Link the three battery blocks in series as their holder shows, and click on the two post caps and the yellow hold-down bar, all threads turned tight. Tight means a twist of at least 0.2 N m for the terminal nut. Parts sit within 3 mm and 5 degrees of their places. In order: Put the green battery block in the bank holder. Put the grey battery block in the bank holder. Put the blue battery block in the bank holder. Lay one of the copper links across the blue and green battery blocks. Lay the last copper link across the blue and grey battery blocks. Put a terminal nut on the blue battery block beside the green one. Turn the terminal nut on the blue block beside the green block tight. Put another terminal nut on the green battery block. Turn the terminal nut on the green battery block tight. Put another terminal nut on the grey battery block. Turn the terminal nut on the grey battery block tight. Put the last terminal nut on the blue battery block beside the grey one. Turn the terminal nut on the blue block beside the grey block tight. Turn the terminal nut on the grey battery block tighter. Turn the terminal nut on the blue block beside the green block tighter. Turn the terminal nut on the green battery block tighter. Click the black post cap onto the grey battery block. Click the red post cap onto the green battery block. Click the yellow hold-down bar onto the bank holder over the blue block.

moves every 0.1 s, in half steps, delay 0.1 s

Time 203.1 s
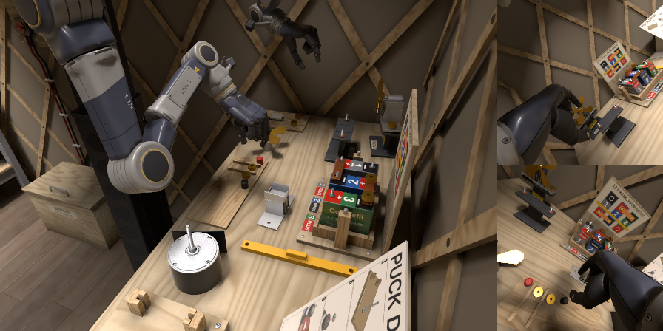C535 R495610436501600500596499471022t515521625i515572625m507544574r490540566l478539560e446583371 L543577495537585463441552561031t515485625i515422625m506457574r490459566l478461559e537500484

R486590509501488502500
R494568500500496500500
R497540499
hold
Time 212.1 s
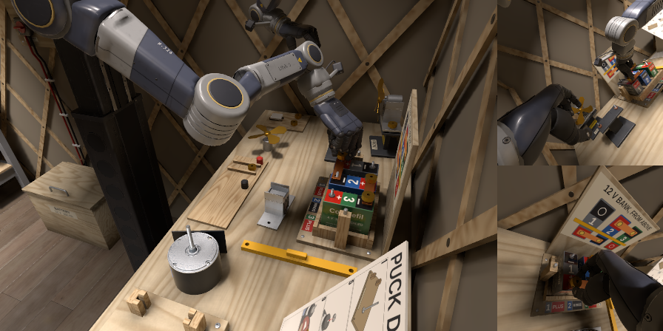C535 R552608416501600498554498416009t512530624i516562625m507545562r489543556l478542551e488554382 L543577495537585463441552561031t515485625i515422625m506457574r490459566l478461559e537500484

R499498503498592501500
R501498502500580500500t507522492
R499498503500560500500
R498498501500532500500t509522493
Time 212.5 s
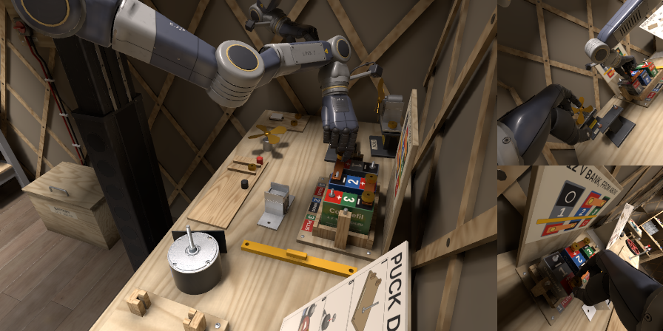C535 R552608416499600497493497400008t511531624i516563625m507545562r489543556l478542551e492547402 L543577495537585463441552561031t515485625i515422625m506457574r490459566l478461559e537500484

R498498501
hold
hold
R500498500503498501500t504514496i501486496
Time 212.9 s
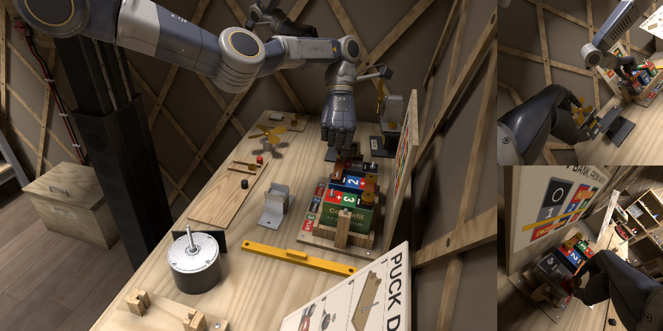C535 R552608416499600496484496401009t514531624i516563625m507545562r489543556l478542551e492546404 L542577495537585463441552561031t515485625i515422625m506457574r490459566l478461559e537500484

R500498500503490501500t501504499i500497499
R502498499502466499500t500499500i501501500
R499498498502440499500t500498500i501502500
R497498497503418501500t500496500i501502500e484532406
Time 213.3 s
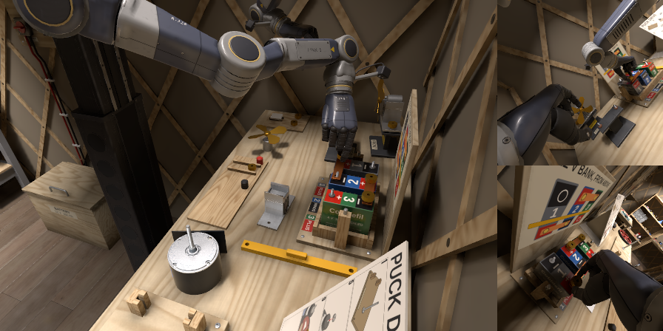C535 R553608416500600497501497400011t513529624i516566626m507545562r489543556l478542551e491551395 L543577495537585463441552561031t515485625i515422625m506457574r490459566l478461559e537500484

R495500498503404501500
R496500499503396501500e471520392
R496500501503390501500
R497500499503388501500i499500500m500499505r500498503l501498503e458502392
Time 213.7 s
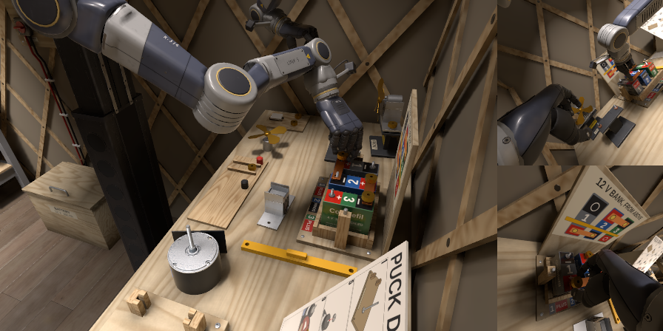C535 R553608416500600498569499428015t514526624i516568626m507545562r489543556l478542551e484555371 L543577495536585463441552561031t515485625i515422625m506457574r490459566l478461559e538500484

R497498499503386501500t501499500m500498507r500499503l500499503
R498498501503392501500m499499508r500498506l501498505e464480413
R498498501503404501500m499500506l500499503
R499496498503412501500t501500500m500500502r500500502
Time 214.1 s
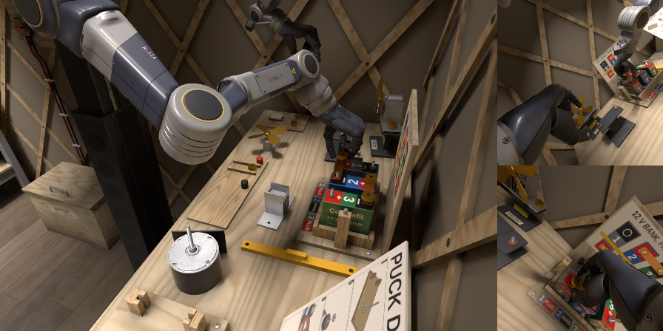C535 R552609416500600499600501502015t514525624i516568626m506543570r490541561l478540555e476552352 L543577495537585463441552561031t515485625i515422625m506457574r490459566l478461559e538500484

R500496500503420501500m500500502r500500502l500500502e496462465
R502498499503428501500m500500502
R501498497502434499500r500500502
R501496497502434499500r500500502l501500502
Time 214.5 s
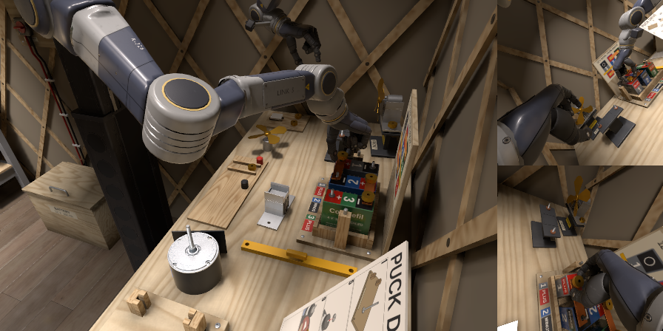C535 R552609416499600499581501558015t515525624i516568626m506543573r490541563l478540557e476546347 L543577495537585463441552561031t515485625i515422625m506457574r490459566l478461559e537500484

R502496499502432499500m500500501
R498496501502430499500
R496498501502430499500r500499501
R498498501500428500500
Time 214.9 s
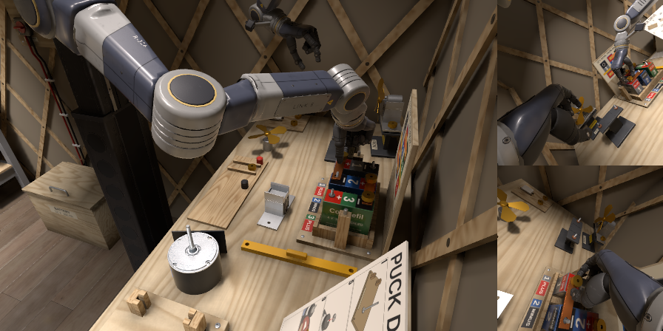C535 R553608416499600500542500591015t515525624i516568626m506543574r490541565l479539559e480547353 L543577495537585463441552561031t515485625i515422625m506457574r490459566l478461559e537500484

R498498501500436500500
R497498503501464497500
R496498501499488498500
hold
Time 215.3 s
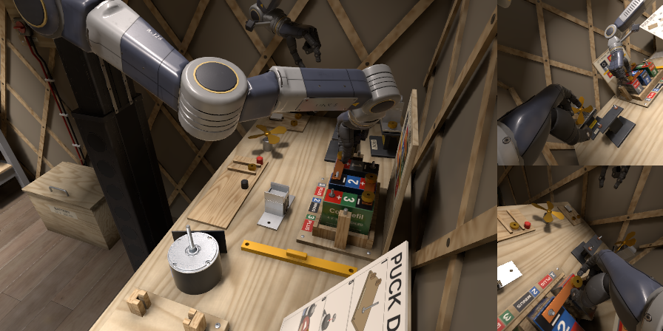C535 R553608416499600500507500600015t515525624i516568626m506543574r490540566l479539559e485546360 L543577495536585463441552561031t515485625i515422625m506457574r490459566l478461559e538500484

hold
hold
R497500499t500501500i499497499
R497500497500502500500t500504500i500494499e504494499
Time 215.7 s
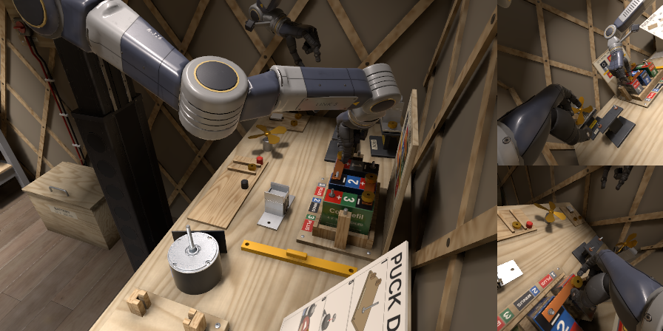C535 R553608416499600500507500600015t515525624i515567626m506543574r490540566l479539559e485546360 L543577495537585463441552561031t515485625i515422625m506457574r490459566l478461559e538500484

R497500497t500504500i500495500
R497500499500506500500t500504500i500501500
R497500499500512500500t500501500i500499500
R495498498502522499500t500505499i501494498m500500499r500500499
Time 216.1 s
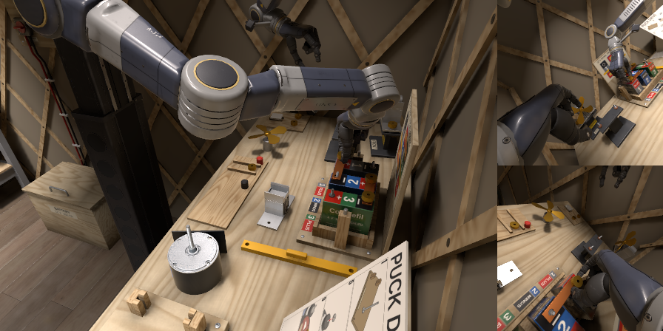C535 R553609416499600500512500599011t515528624i515566626m506543574r490540566l479539559e485545359 L543577495537585463441552561031t515485625i515422625m506457574r490459566l478461559e538500484

R497498499500546500500t501509498i502488497m500500497r500500497l500500497
R497500499497568499500t502512497i502487496l501500497e467504454
R497498497499574498500t502509497i501490497m500500497r500500497
R495498498502574499500t502506499i500494499m500500497r500500497l501501498
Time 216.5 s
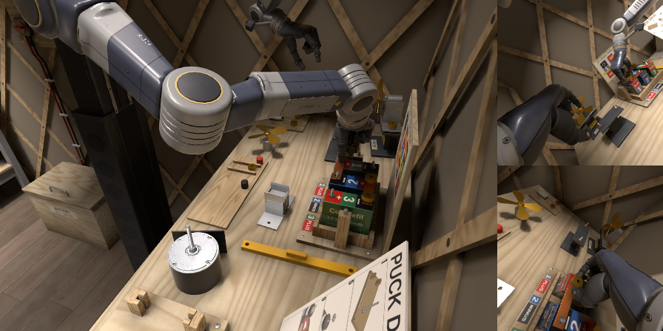C535 R553609416500600499553501585009t515530624i516564625m506543571r490540563l479540556e478546350 L543577495537585463441552561031t515485625i515422625m506457574r490459566l478461559e537500484

R496500499500572500500t502507498i501491498m500500497l501500498e476520487
R496498499500574500500t502509498i501490497m500500497r500500497l500500498e472556512
R497498499500578500500t502510497i501488496m500500497r500501497l500500498e475564526
R497500499500580500500t503511497i502487496m500500497l500500498
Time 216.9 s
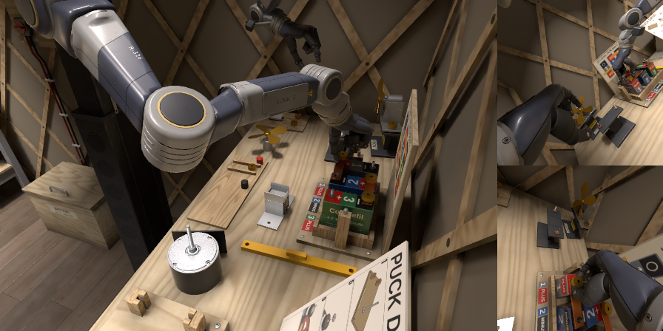C535 R553609416499600500590501543009t514529624i515564625m507544567r490540559l479540554e472555350 L543577495537585463441552561031t515485625i515422625m506457574r490459566l478461559e537500484

R497498499498588501500m500500497r500501498l500501498
R497498499498598501500i502488497m500500497r500501498l500501498
R497500499498606501500m500501498e534514575
R497500499498610501500
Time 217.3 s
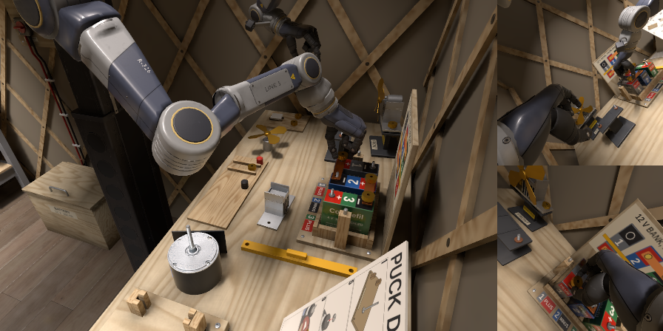C535 R553609416499600501596501473009t515529624i516563625m507544563r490541557l478541551e475561362 L543577495537585463441552561031t515485625i515422625m506457574r490459566l478461559e537500484

R497498499498612501500t502512497m500501499r500501499l500501499e551492599
R496500499498612501500e554476602
R498498501498612501500
R497498499499610503500t504513497i501490497r499501500e542458610
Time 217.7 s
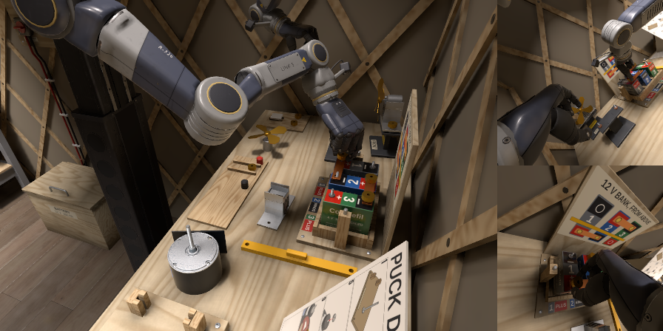C535 R553609416500600501544500410010t513528624i516562625m507545563r490542556l478542551e486558384 L543577495537585463441552561031t515485625i515422625m506457574r490459566l478461559e537500484

R496498499499598503500
R496498499499582503500
R494498500499552503500t506514496
R494498500501522502500
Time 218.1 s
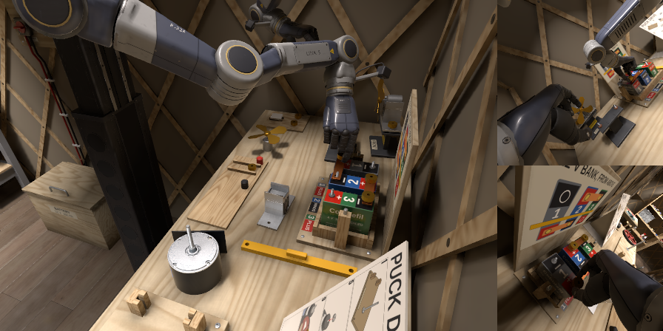C535 R553609416500600500486500401010t513529624i515563625m507545562r489543556l478542551e491549401 L543577495537585463441552561031t515485625i515422625m506457574r490459566l478461559e537500484

hold
hold
R496498499500498500500t504511497i501490497
R497498499500490500500t502505499i501496499
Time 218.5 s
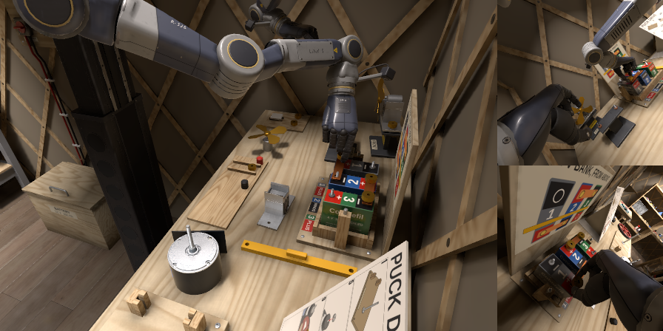C535 R553609416500600500484500401010t515529624i515563625m507545562r489543556l478542551e491549402 L543577495537585463441552561031t515485625i515422625m506457574r490459566l478461559e537500484

R497498499501462502500t500499500i500501500
R497498497501434502500t500498500i500501500
R495500498501410502500t500497500i500502500e477538409
R493500498501394502500
